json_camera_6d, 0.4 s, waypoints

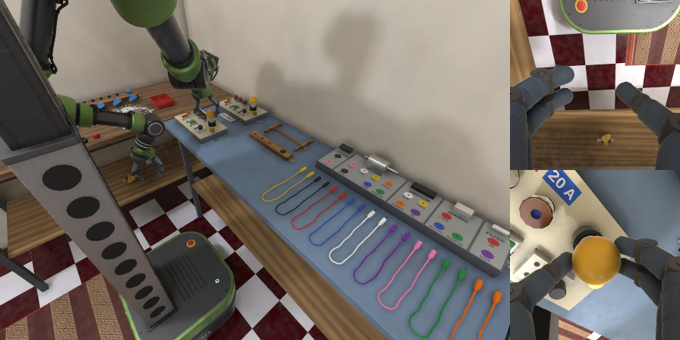R -212 -265 1111, 22 73 64, 97 -20 -11, 36, tips 0 -27 145, 12 26 147, -12 27 147. L -450 21 1011, 0 76 65, -84 35 -41, 40, tips 0 29 145, 12 -28 147, -12 -28 146. Base. Camera 1413, 0 -76 -65
{"right": {"position": [-0.212, -0.265, 1.111], "rotation": [-0.054, -0.650, 0.758, 0.973, -0.205, -0.106], "gripper": 0.036, "thumb": [0.000, -0.027, 0.145], "index": [0.012, 0.026, 0.147], "middle": [-0.012, 0.027, 0.147]}, "left": {"position": [-0.450, 0.021, 1.011], "rotation": [0.543, 0.547, -0.637, -0.840, 0.355, -0.411], "gripper": 0.040, "thumb": [0.000, 0.029, 0.145], "index": [0.012, -0.028, 0.147], "middle": [-0.012, -0.028, 0.146]}, "base": [0.000, 0.000, 0.000]}

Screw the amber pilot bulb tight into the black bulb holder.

{"right": {"position": [-0.212, -0.266, 1.113], "rotation": [0.826, -0.369, 0.426, 0.549, 0.359, -0.755], "gripper": 0.021, "thumb": [0.000, -0.011, 0.140], "index": [0.012, 0.014, 0.143], "middle": [-0.012, 0.014, 0.144]}, "left": {"position": [-0.450, 0.021, 1.011], "rotation": [0.543, 0.547, -0.637, -0.840, 0.355, -0.410], "gripper": 0.040, "thumb": [0.000, 0.029, 0.145], "index": [0.012, -0.028, 0.147], "middle": [-0.012, -0.028, 0.146]}, "base": [0.000, 0.000, 0.000]}
